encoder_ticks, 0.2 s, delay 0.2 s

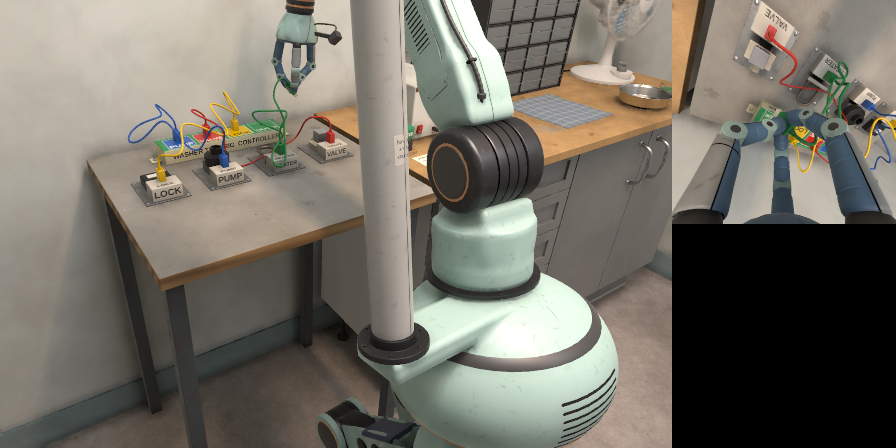R joints 7 25 73 9 72 -101, 551 -32 962, 1 13 -99, -2 99 13, 7, tips 0 -6 143, 14 3 146, -14 4 146. Torso joints 161. Base. Camera -489 557 1317, 70 -49 -52, -56 -83 3
2125,2332,2877,2151,2864,902,7,0,-6,143,14,3,146,-14,4,146,161,0,0,2048

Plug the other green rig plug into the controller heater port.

2199,2564,2573,2431,3028,816,0,0,-1,140,-9,-2,134,9,-1,133,161,0,0,2048
